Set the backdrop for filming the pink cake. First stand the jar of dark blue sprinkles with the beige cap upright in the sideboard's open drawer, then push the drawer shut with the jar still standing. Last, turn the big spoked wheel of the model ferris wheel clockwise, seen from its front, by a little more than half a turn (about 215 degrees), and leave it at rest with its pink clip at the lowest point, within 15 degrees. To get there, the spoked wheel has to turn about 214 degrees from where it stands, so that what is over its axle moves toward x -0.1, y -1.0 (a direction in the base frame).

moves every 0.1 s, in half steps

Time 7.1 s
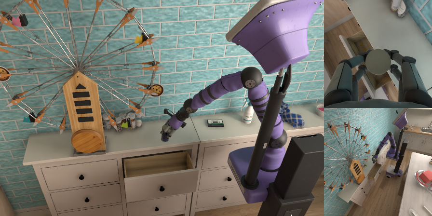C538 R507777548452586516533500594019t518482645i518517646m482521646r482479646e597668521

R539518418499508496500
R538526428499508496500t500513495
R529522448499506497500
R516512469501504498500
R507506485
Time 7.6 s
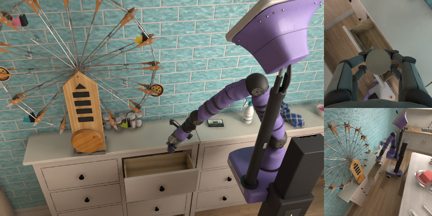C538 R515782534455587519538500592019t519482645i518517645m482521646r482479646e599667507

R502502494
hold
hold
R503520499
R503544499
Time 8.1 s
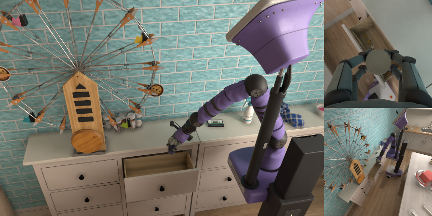C538 R515785534456588519538500592019t519482645i518517645m482521646r482479646e597668506

R503566499
R505580497
R504584499499500502500
R503582505
R503578511
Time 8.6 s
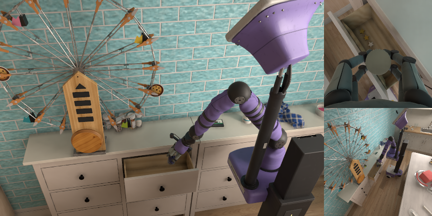C538 R516807534455587519538500592019t519482645i518517645m482521646r482479646e582678507

R501572515e448548513
R498566518e451548514
R498562520e454546519
R500562521e458548520
R498562520e460550521
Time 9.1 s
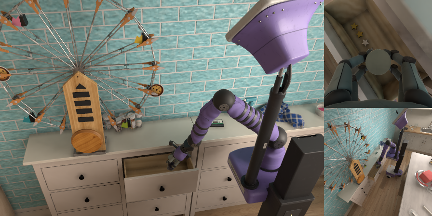C538 R515826539455587519538500592019t519482645i518517645m482521646r482479646e569691512

R498562520e462552520
R498560520e465552518
R501554515e470548516
R500546513e477542514
R499536508e482534509
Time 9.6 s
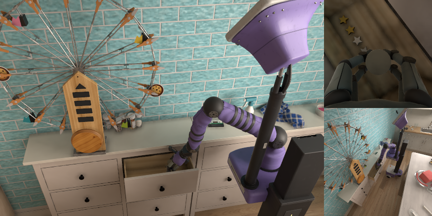C538 R515841544455587519538500592019t519482645i518517645m482521646r482479646e560705516

R498528506e487526507
R501524504e489522507
R501520504e491520503
R499516504
R499514502t500509497i500484494m500480493r500519493
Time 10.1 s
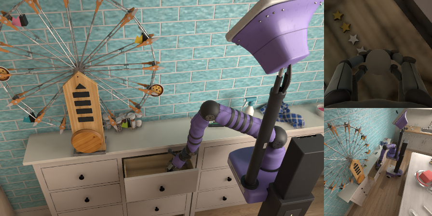C538 R515847545455587518538500592019t519482645i518517645m482521646r482479646e557711518

Rt500503499i500494498m500493498r500507498
R502502501t500499500i500501500m500501500r500499500
Rt500499500i500501500m500501500r500499500
Rt500499500i500501500m500502500r500499500
Rt500498500i500502500m500502500r500498500
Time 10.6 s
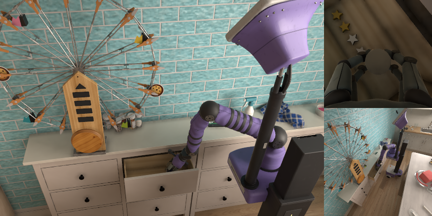C538 R515848545455587518538500592024t519479646i518520646m482523647r482476646e556712518

Rt500494500i500507500m500506500r500495500
Rt499486500i500516500m500511500r500488500
Rt499485501i500517500m500513500r500487500
hold
Ri500506500
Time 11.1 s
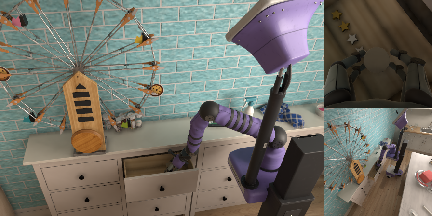C538 R515848545455587519538500592058t518463646i518537646m482536647r482463646e556712518

hold
hold
hold
R500500500e502496513
Re504496533
Re506494546
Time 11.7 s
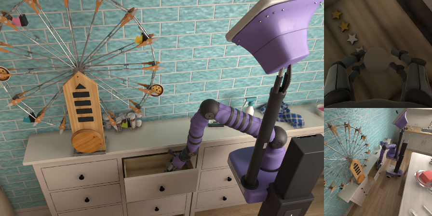C538 R515848545455587519539500592059t518463647i518538646m482537647r482462646e557712521

Re508496553
Re510498554
Re512500556
Re513502559
R504492499e515494547
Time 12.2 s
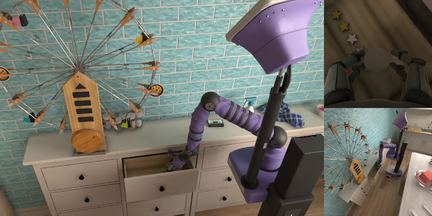C538 R515848545455587519539500592059t518463647i518538646m482537647r482462646e560711536

R509472497e517476518
R512456495e521458498
R513446493e524450491
R511440491
R509430484
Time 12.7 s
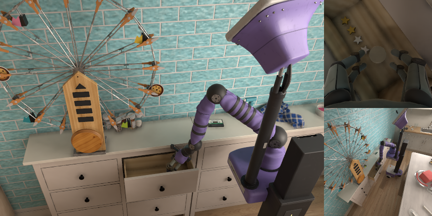C538 R518834543455587518538500592059t518463647i518538646m482537647r482462646e566700536

R505422477
R501414471
R497410463500502500500
R496412455
R492426441503506503500
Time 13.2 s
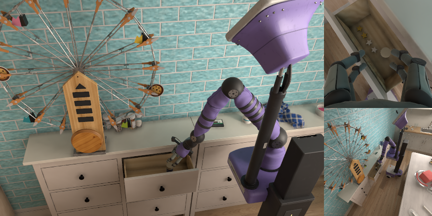C538 R517810533454587519539501592059t518463647i518538646m482537647r482462646e578681521

R486450420506512508500
R479472401508516513500e517500367
R477492394510518516500
R476512396509520518500e494536393
R475530400511520518500e475550427
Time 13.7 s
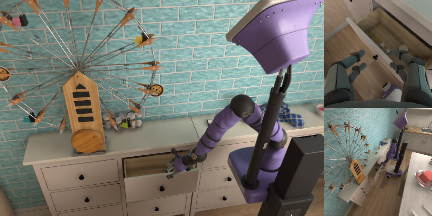C538 R511807506447578533554500584059t518463647i518538646m482537647r482462646e582682489

R479552422512522516500e453566456
R485576455510522514500e438584472
R487590481509518511500e438594472
R489592496507516511500e445594476
R491578501504512508500e459580485
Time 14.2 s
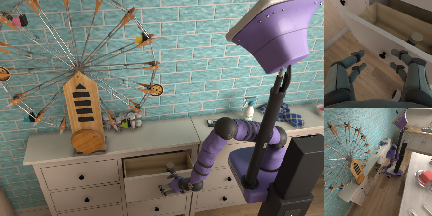C538 R507829498447569550568500573059t518463647i518538646m482537647r482462646e567705479

R495552503503508505500
R497528501
R500510500
R500502500500500500500
hold
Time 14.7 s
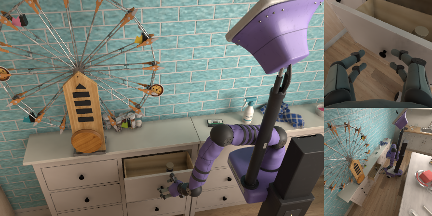C538 R506834499447567552570500571059t518463647i518538646m482537647r482462646e564713477

hold
R498500514
R495500528
R493500536
R494498540502500501500
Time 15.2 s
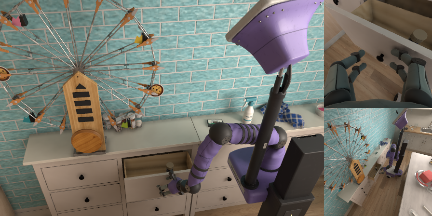C538 R506834504447567552570500571058t518463647i518536646m482537647r482462646e563713480

R490498551
R488498565i500502501
R486498571i500503501
R486498569
R486500569i500504501
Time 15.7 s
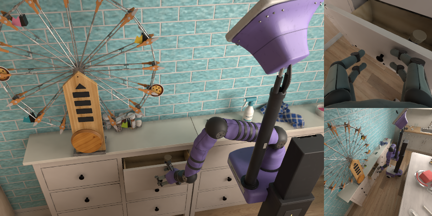C538 R502834521447567552570500571058t518462647i518536646m482537647r482462646e560713489

R486500569i500504501
R486500569e490500537
R487500567i500505501
R490500558
R492498550
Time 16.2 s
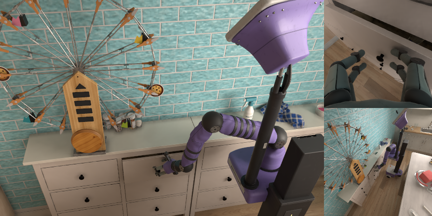C538 R499834538447567553570500571059t518462647i518537647m482537647r482462646e557713499

R494498538i500505500
R495500530
R495500522
R497500516
R499500510
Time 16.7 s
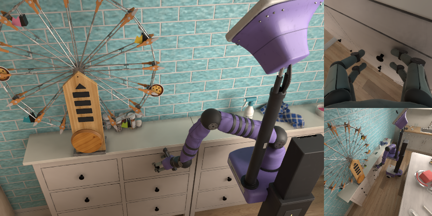C538 R498834544447567552570500571059t518462647i518537646m482537647r482462646e556713504

hold
hold
R501492484t500497500i500509500m500503500r500498500
R504484459t500492500i500516500m500508500r500492500
R509476433t500487500i500516499m500514500r500487500e517478453
R508468423t500483500i500514500m500517500r500483500e525472443
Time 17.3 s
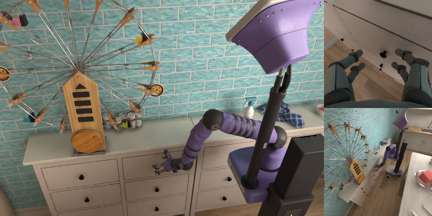C538 R499831536447567552570500571079t518455647i518550647m482544647r482456646e558710499

R505452424501500504500t500482500i500513500m500518500r500482500
R502436434503500509500t500484500i500514500m500518500r500481500
R494418454506498514500t500483500i500516500m500518500r500481500
R486404472507498517500t500489501
R482398484508498519500t500492500
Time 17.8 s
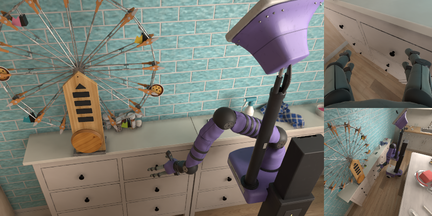C538 R498812521440559554569504572126t518428647i518573647m482572647r482427647e568698489

R481396488510498520500t500498499r500499500e542452488
R480398490508498519500e542454488
R482398490508498521500
R482396492510498522500
R482396492508498519500
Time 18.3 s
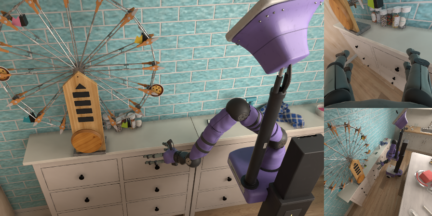C538 R492782518429541557566511574126t518426646i518574647m482574647r482426647e579685488

R481396494508498519500
R482396496508498521500
R482396498508498521500
R483396501508498519500
R482396503508498519500
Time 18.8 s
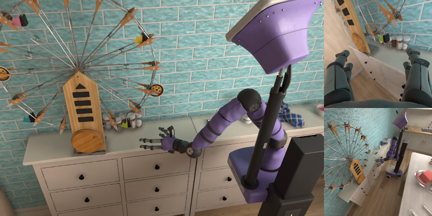C538 R487753518422523558562518577126t518426646i518574647m482574647r482426647e590675491

R482396503508498519500e527476521
R484396505508498519500
R484396510508498519500
R484396510508498519500
R484396510508498519500
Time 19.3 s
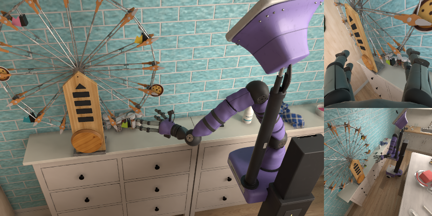C538 R482724519418504557557522579126t518426646i518574647m482574647r482426647e597669496

R484396510508498519500
R485396508508498519500
R483396507508498519500
R482396509508498519500
R484396510507498519500e511496504
